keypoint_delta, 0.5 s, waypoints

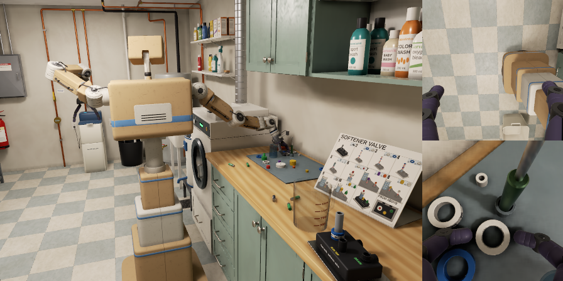R 479 632 1959, 47 84 -28, -50 0 -86, 49, tips 0 -32 130, 0 33 131. L -798 366 1971, 0 100 0, 96 0 29, 126, tips 0 75 146, 0 -74 147. Base. Camera 642, -1 26 97, 100 2 0

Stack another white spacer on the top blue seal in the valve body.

R500501500491500485508501514t500509500i500492500 L500500500 B500500500
